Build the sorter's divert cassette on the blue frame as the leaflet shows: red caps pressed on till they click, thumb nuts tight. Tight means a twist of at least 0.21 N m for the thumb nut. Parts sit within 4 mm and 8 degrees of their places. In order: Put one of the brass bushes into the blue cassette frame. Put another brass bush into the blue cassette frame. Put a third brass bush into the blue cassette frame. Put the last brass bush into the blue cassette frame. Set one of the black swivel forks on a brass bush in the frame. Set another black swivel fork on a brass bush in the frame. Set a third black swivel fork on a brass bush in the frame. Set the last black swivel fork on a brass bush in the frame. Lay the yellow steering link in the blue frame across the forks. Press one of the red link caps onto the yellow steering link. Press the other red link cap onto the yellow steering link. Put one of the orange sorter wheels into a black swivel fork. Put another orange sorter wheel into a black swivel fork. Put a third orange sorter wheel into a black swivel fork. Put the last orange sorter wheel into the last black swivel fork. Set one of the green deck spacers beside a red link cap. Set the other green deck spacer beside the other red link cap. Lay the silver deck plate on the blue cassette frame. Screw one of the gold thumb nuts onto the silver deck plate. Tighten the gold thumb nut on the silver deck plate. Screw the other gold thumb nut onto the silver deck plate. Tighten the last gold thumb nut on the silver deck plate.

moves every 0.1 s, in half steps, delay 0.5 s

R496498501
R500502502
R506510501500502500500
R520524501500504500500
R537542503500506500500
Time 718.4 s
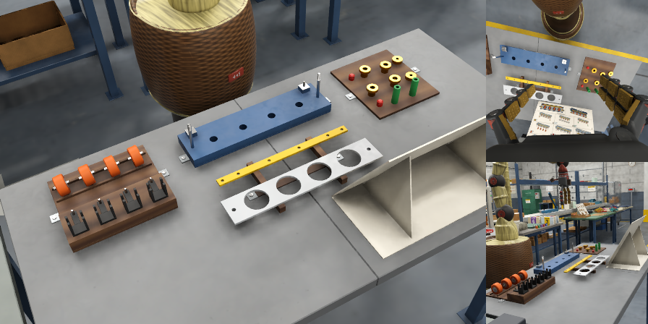C547 R534651541500600499574500567132e459553611

R551560504500508500500
R561572505500510498500
R568578506500510498500
R568582508500510498500
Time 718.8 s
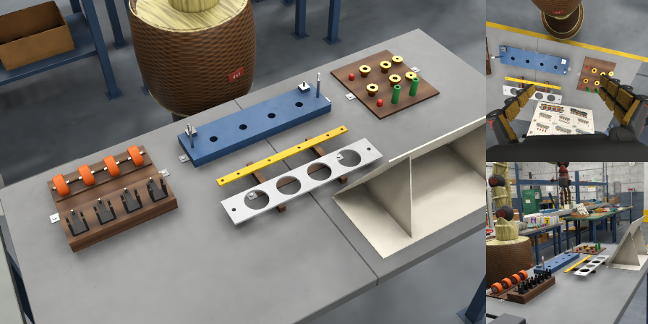C547 R536654542500600499575500566132e461553609

R570582508500510498500
R570582508500512498500
R570582508500512498500
R570580506499510496500
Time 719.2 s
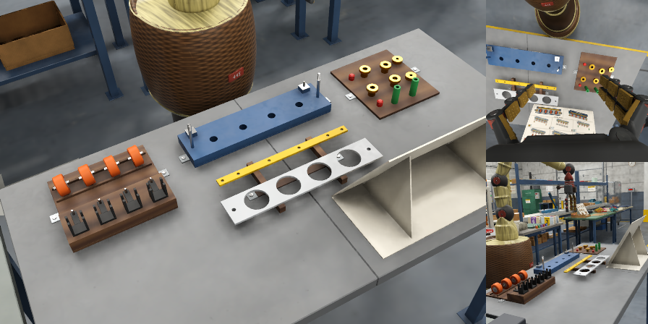C547 R548668542499600500579501561132e473556601

R566576506499510496500
R557568505499508496500
R547556505500508498500
R539544502500506498500
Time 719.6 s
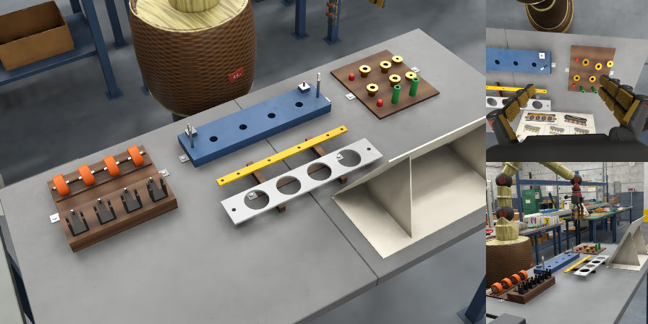C547 R563685544498600500584501555132e488562594

R527530502499504496500
R516518502499502496500
R506506501
hold
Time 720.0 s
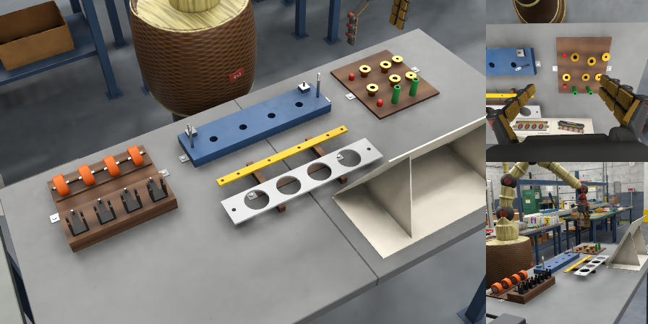C547 R576700545499600500587501549132e502570588

hold
hold
hold
hold
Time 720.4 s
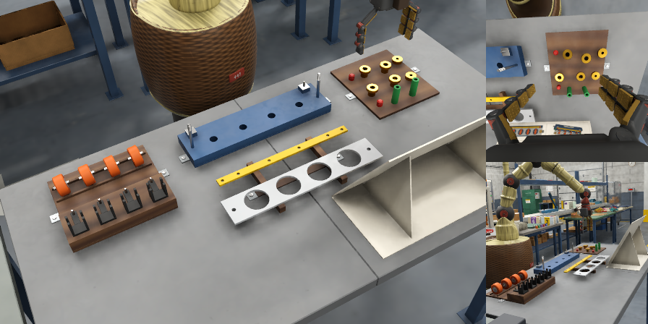C547 R580705546499600500588501547132e506573587

R496494499
hold
R496494501
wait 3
R495504497500500500460
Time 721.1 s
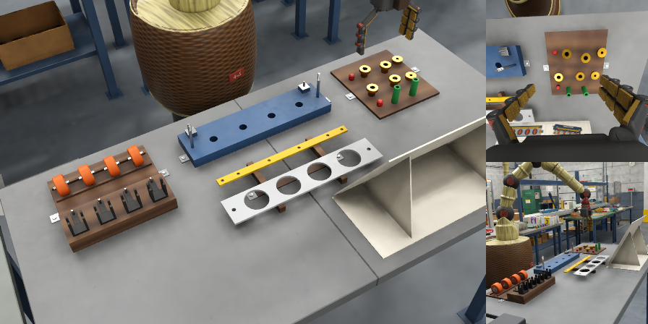C547 R581705545500600500588500547132e506573587

R491516491500500500460
R485534482500500500460
R482550474
R482560472
R482562472
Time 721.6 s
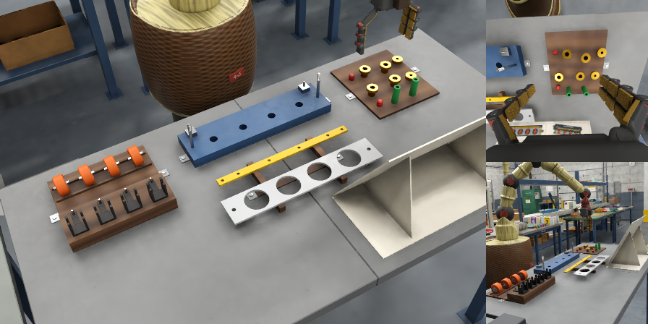C547 R580705545500600500588500547132e506573587

R485554480498500500460
R488542488498500498460
R493528495500500498460
R494516499500500498460
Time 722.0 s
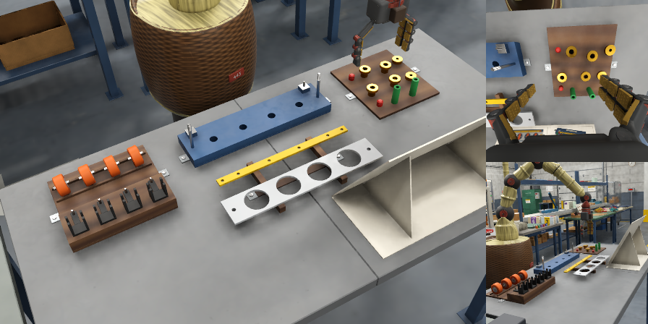C547 R578715541500600500588500547127e509578582

R498504500500500500460
R496500501500500500460
R498496500500500500468
hold
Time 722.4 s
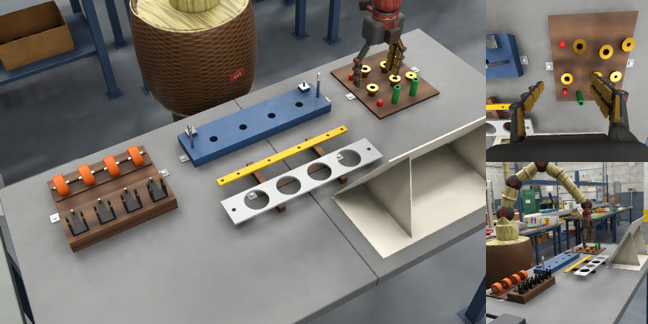C547 R576725538500600500588500547092e512582578

hold
hold
hold
R498508500
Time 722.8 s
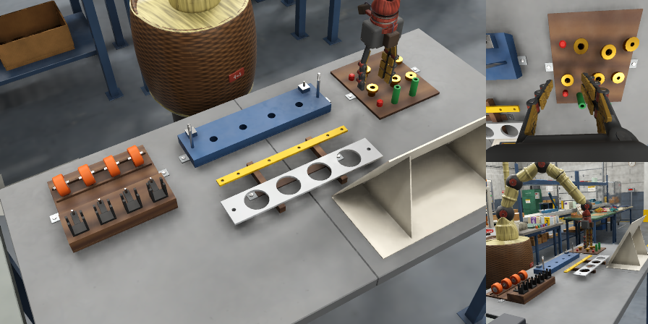C547 R576726538500600500588500547060e512583578

R498518500
R496522501
R498514500
R498506500
hold
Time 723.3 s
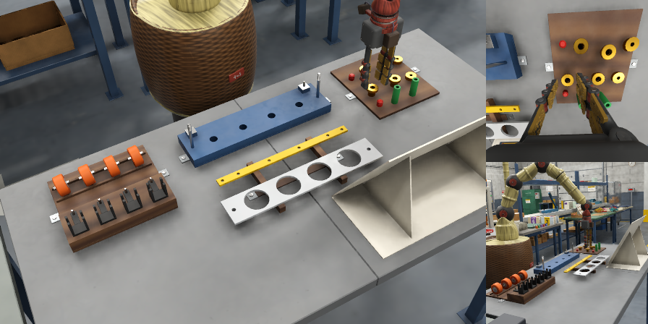C547 R576726538500600500588500547042e513583578

hold
hold
R496496501500500500482
hold
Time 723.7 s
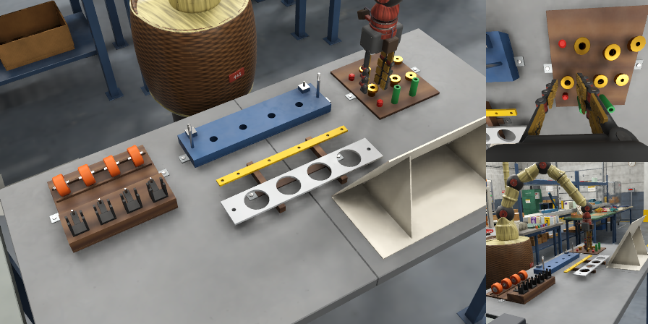C547 R576731538500600500588500547041e514585577

hold
hold
hold
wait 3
R498492498
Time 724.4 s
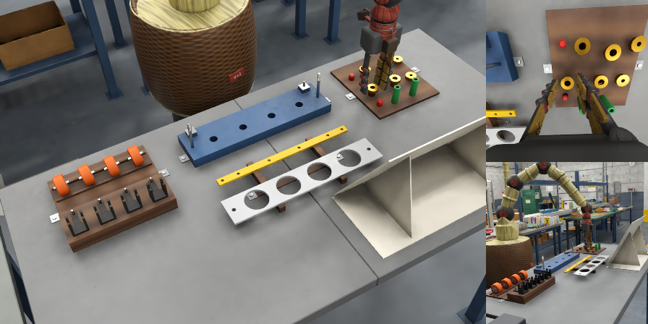C547 R576731538500600500588500547041e514585577

R496480499500500498490
R487462496
R471446494
R448436490
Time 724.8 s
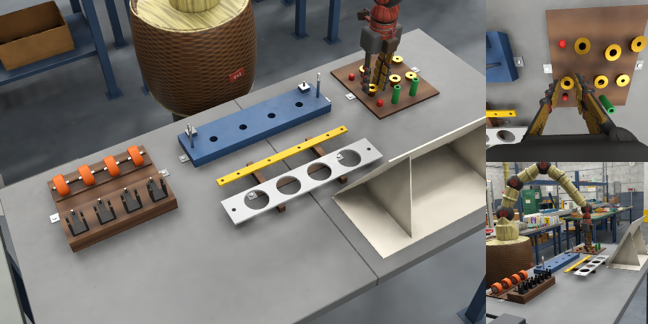C547 R576731538500600500588500547030e514585577

R427432483
R410434479
R404434478
R405434476
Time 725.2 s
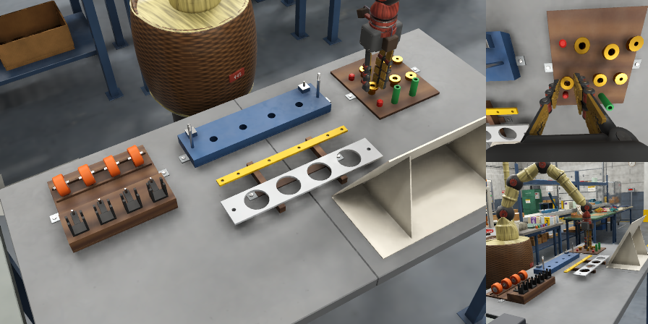C547 R575726537500600500588500547030e510581578

R407434476
R408450478
R404472478
R406504478
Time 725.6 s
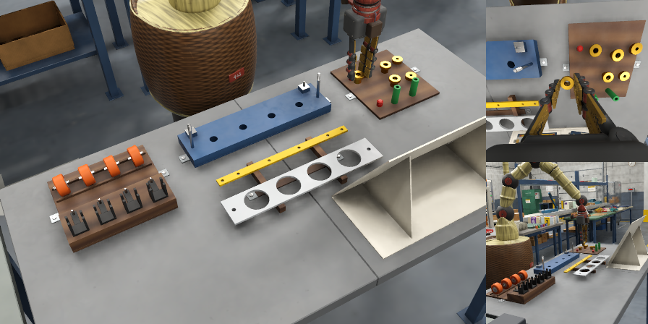C547 R560714534501600500588499547030e496571582

R418532478
R439558483
R462574492
R481576497
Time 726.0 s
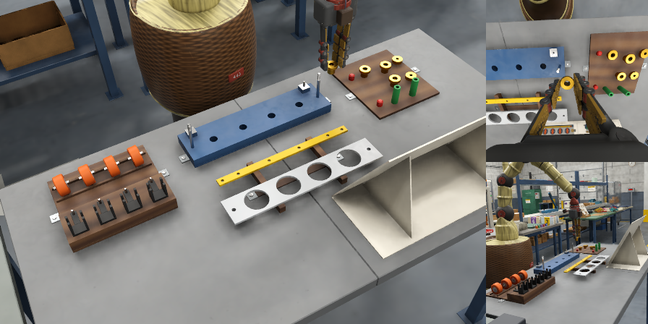C547 R541702529501600500588499547030e482564586

R494566501
R498548502
R498528502
R498514500
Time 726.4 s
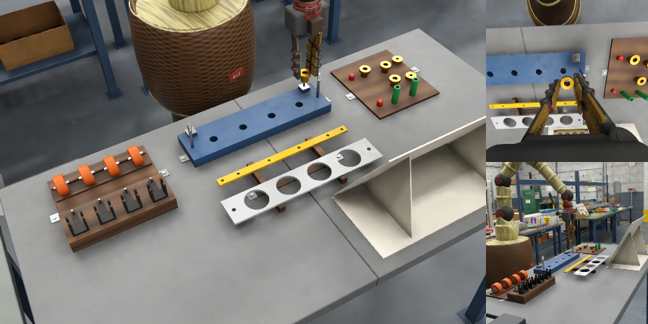C547 R528708525501600500588499547030e480565583

hold
hold
hold
R498500502
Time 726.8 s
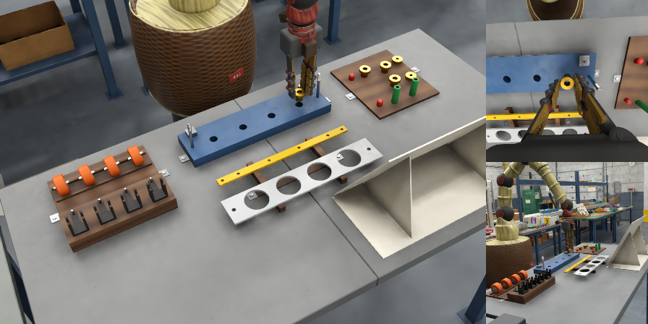C547 R526722525500600500588500547030e485571576

R498504502
R498508502
R498508500
hold
hold
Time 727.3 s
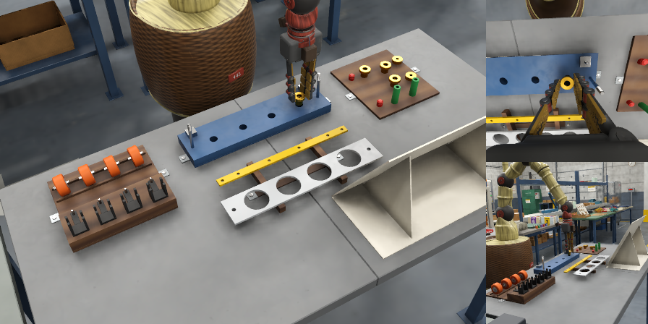C547 R526725525500600500588500547030e485572575

hold
R496504501
R496514501
R498518500
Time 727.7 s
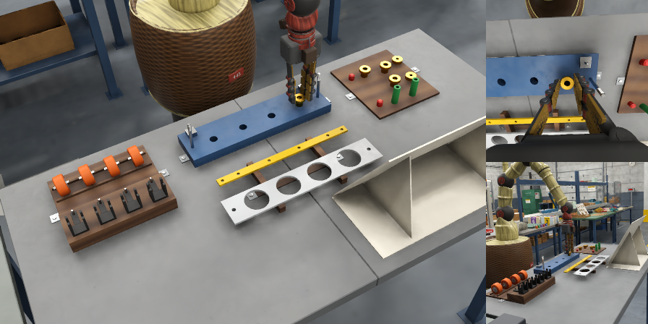C547 R526727525500600500588500547030e486573574

R498514500
hold
hold
hold
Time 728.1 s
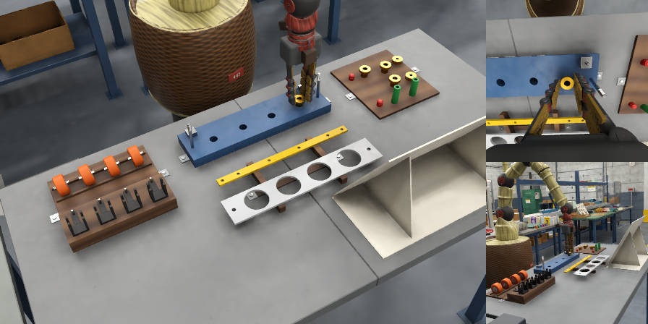C547 R526728525500600500588500547030e487574573

hold
R498498500500502500511
hold
hold
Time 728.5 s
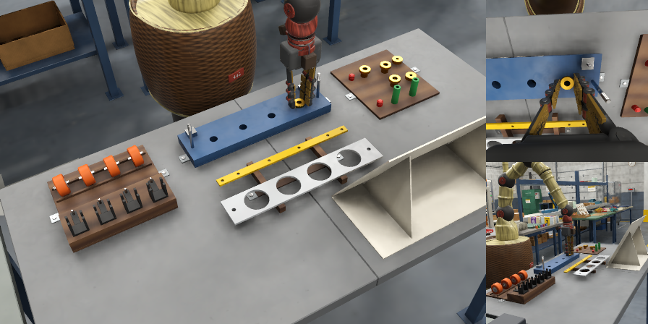C547 R526730525500600500588500547030e488575572

hold
hold
hold
hold
R498486500
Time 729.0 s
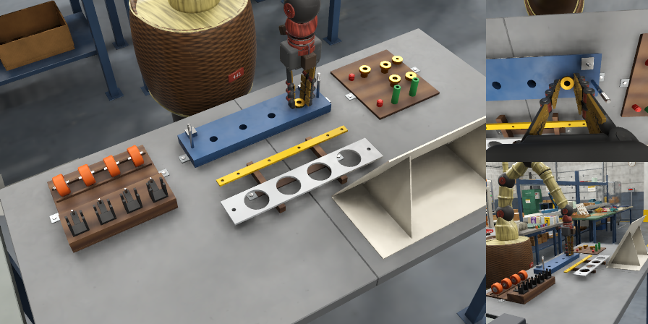C547 R526730525500600500588500547033e488575572

R498472500
R498446500
R496428503
R498418502
R503420504500498500500
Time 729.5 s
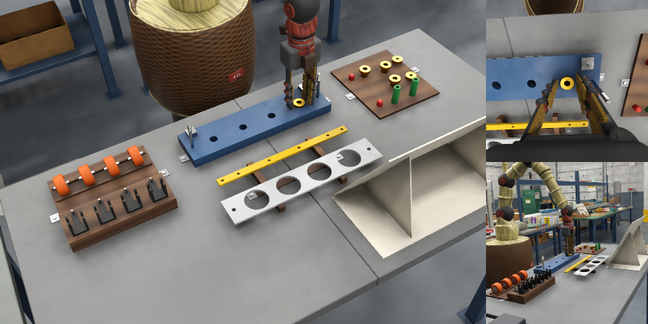C547 R526730525500600500588500547041e488575572

R516434512500494502500
R532452522500490502500
R552472537502484500500
R568486548502478500500
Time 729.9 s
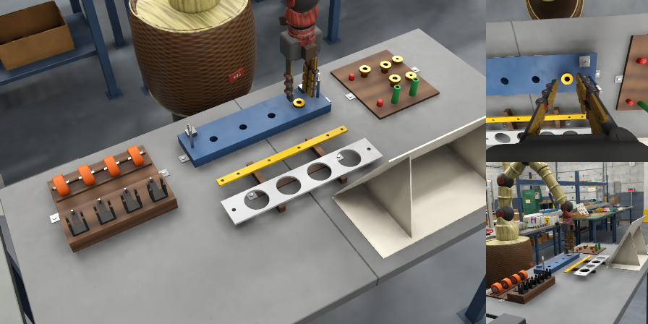C547 R526719525500600499588500547041e482569579

R582500558500474500500
R588510561500472500500
R590524563502470498500
R588536561502472498500
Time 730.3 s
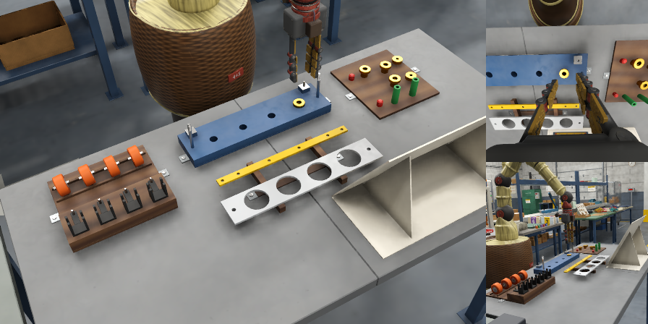C547 R529708527500600499587501550041e480565585

R584544560502472498500
R581542556502474498500
R573538552502476498500
R561534543500480498500
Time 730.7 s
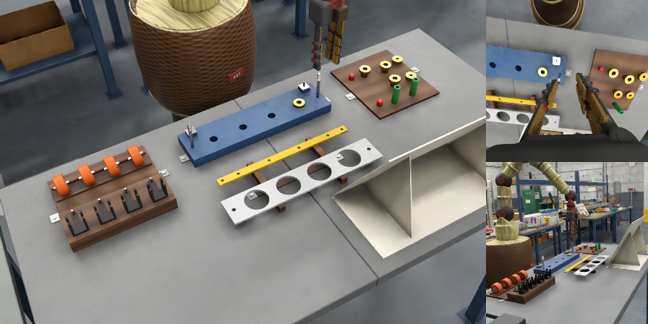C547 R547708540499600499575501566041e490567588

R543532532499484496500
R530530522501490496500
R512526510502494498500
R502518502
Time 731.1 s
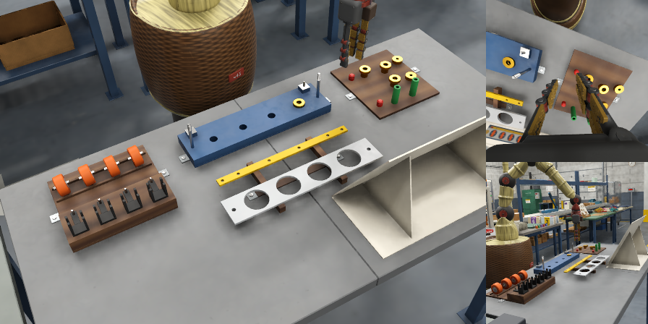C547 R565717552499600499561501579041e503573589

R498508500
hold
hold
hold
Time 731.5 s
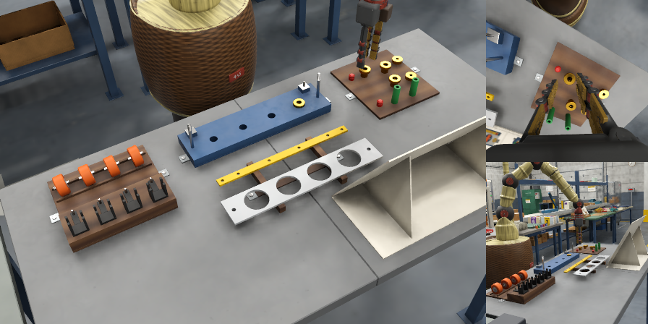C547 R574724558500600499553501585041e510578589

hold
R498506498
R498516500
R496520501
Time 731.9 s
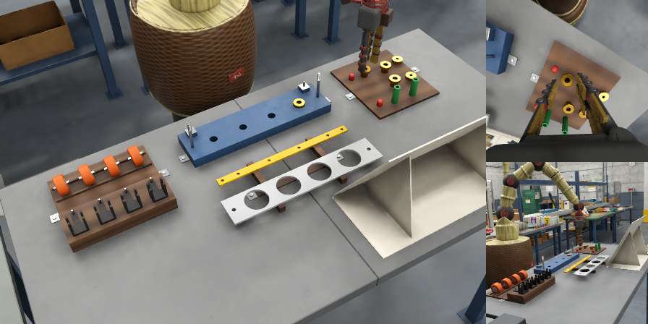C547 R574726558500600499553501585041e511579589

R498516502
R496508501
hold
R496496501
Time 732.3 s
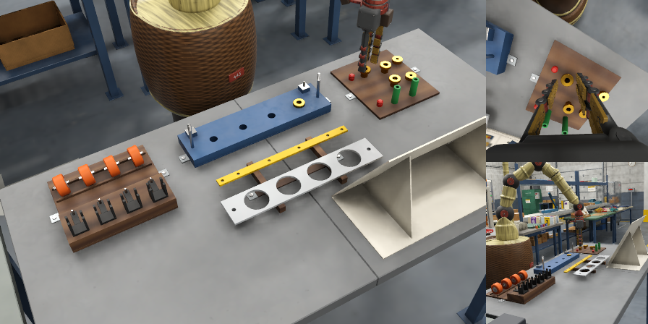C547 R574728558500600500553500585041e511580588

hold
hold
R498498500500500500482
hold
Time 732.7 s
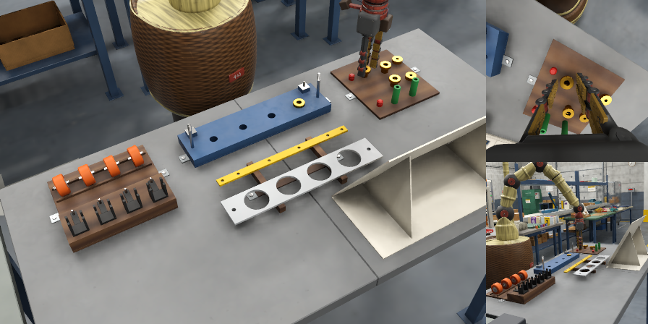C547 R574731558500600499553500585041e513581588

hold
hold
hold
hold
hold
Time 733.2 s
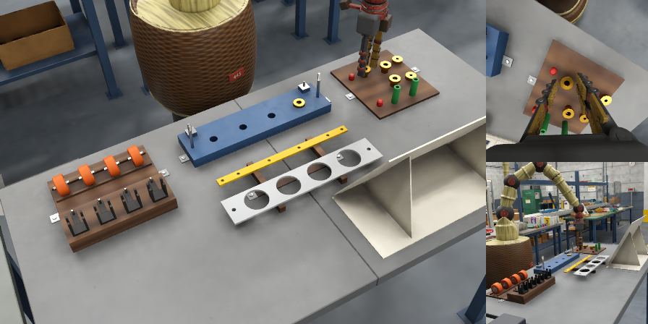C547 R574731558500600499553500585040e513581588

hold
R496490501500500500490
R496478499
R489458496500502500500
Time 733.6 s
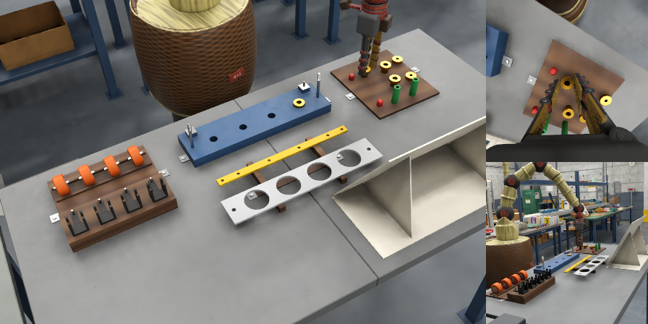C547 R574731558500600499553500585030e513581588

R478436489500506500500
R460426476500510498500
R437428461500514500500
R420436449500516500500
R411440445500518502500
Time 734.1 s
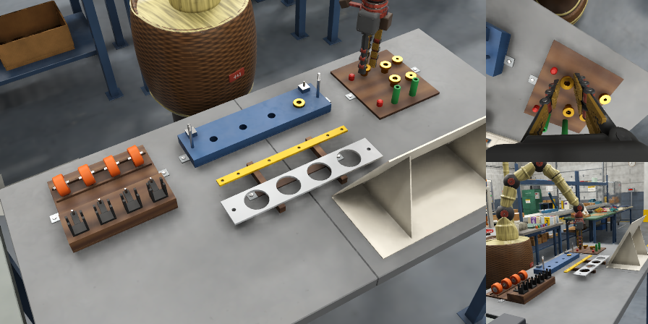C547 R574727558500600499553501585030e511579589

R406444443500520502500
R406444441500522502500
R404454440498522502500
R402470438498522502500
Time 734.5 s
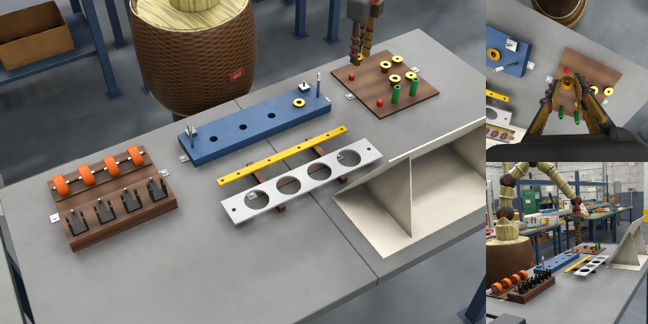C547 R563714551501600499560500580030e497570590

R400498438498522502500
R402524438500522502500
R404544440501520504500
R406552441498520502500
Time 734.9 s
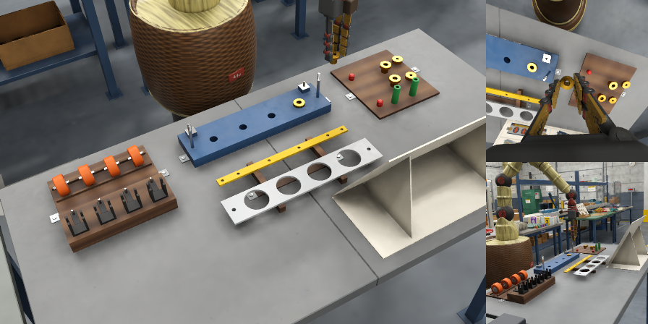C547 R547704541502600500570499571030e487565590

R413552446498518502500
R422548453498516502500
R440546463498512502500
R460548476498508502500
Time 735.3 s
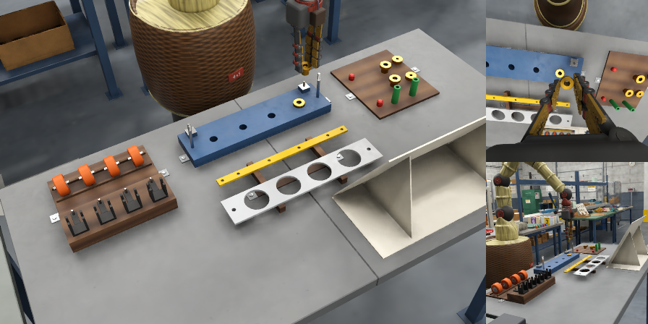C547 R527705528501600500580499560030e478564588

R478542489498504500500
R491530497498502500500
R498516500
hold
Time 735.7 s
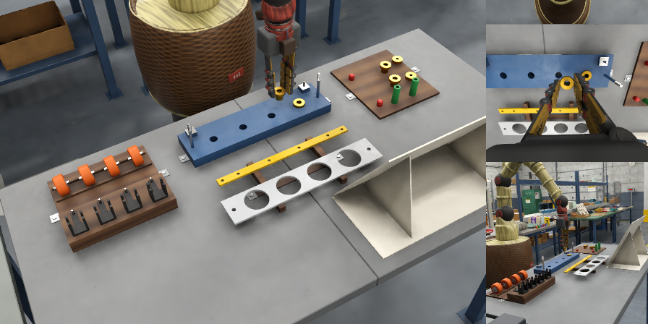C547 R510717517500600501587499549030e475568576

hold
hold
hold
hold
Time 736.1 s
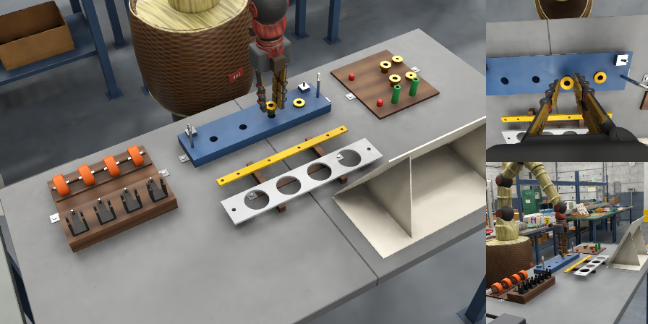C547 R507724515500600500588500547030e477572572

R500498502
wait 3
R498500502
R498504502
R498508502
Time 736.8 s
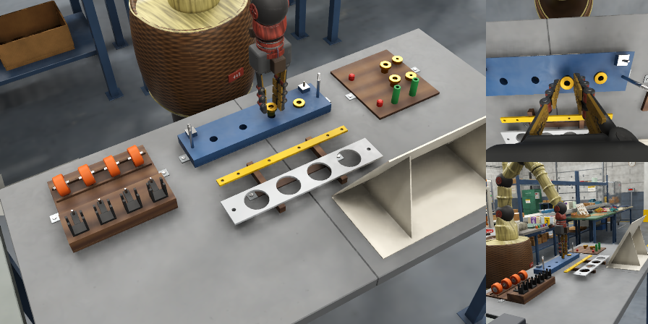C547 R507725515500600500588500547030e477572571

R500506500
R498502500
hold
hold
hold
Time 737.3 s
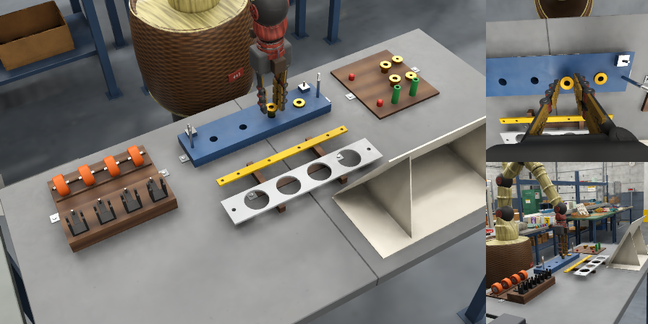C547 R507726515500600500588500547030e477572571

R500506502
R500514502
R500518502
R498514500
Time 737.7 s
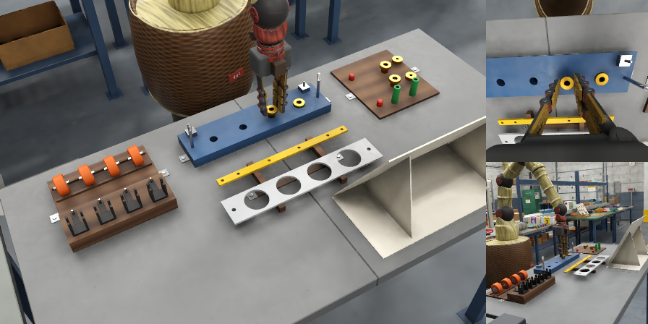C547 R507727515500600500588500547030e477573570

hold
hold
hold
R498498502500500500511
